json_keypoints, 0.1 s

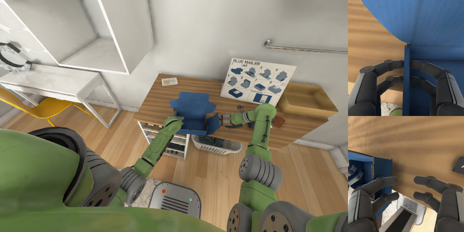R 588 -226 63, 17 54 -83, 18 -84 -51, 30, tips 18 -23 130, 18 23 130, -18 23 131, -18 -22 130. L 571 93 33, 67 9 -74, 13 -99 0, 4, tips 19 11 130, 18 -10 130, -18 -10 130, -18 11 130. Base. Camera 104 -32 729, 57 17 -81, 24 -97 -3
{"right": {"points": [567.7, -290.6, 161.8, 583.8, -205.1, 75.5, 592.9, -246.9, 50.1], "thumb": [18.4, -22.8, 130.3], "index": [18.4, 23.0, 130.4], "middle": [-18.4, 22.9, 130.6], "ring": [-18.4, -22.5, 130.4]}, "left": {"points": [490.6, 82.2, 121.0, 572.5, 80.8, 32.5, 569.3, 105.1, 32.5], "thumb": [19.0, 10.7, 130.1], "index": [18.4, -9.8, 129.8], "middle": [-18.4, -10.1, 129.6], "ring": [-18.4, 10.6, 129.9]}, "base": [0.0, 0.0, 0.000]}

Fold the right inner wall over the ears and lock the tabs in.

{"right": {"points": [567.9, -272.0, 145.9, 582.4, -176.4, 70.6, 591.4, -214.3, 40.4], "thumb": [18.3, -22.8, 130.8], "index": [18.4, 22.5, 130.5], "middle": [-18.4, 22.8, 130.7], "ring": [-18.4, -22.7, 130.5]}, "left": {"points": [490.8, 81.9, 121.1, 572.5, 82.7, 32.7, 569.8, 102.5, 32.6], "thumb": [18.9, -0.5, 123.2], "index": [19.4, 9.9, 115.9], "middle": [-18.4, 9.5, 115.9], "ring": [-18.4, -9.8, 115.6]}, "base": [-0.2, -0.1, 0.000]}
